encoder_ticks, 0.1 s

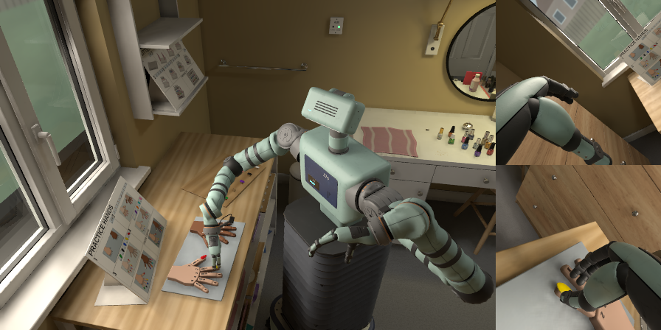R joints 45 42 -47 98 84 -66 1, 482 -87 827, 1 2 -100, 41 91 2, 20, tips 13 23 105, 18 56 105, 3 55 105. L joints -3 83 62 123 131 -90 37, 356 364 1250, 38 -18 -91, -82 38 -42, 81, tips 13 10 103, 18 -89 104, 3 -90 105. Torso joints 253. Base. Camera 783 802 1930, -37 -73 -58, -88 47 -3
2560,2526,1512,3162,3001,1302,2064,20,13,23,105,18,56,105,3,55,105,2009,2991,2749,3447,3538,1028,2465,81,13,10,103,18,-89,104,3,-90,105,253,0,0,2048

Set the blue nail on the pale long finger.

2538,2583,1527,3252,2997,1290,2132,20,13,23,105,17,56,105,3,55,105,2009,2991,2750,3448,3538,1028,2466,81,13,10,103,18,-89,104,3,-90,105,253,0,0,2048
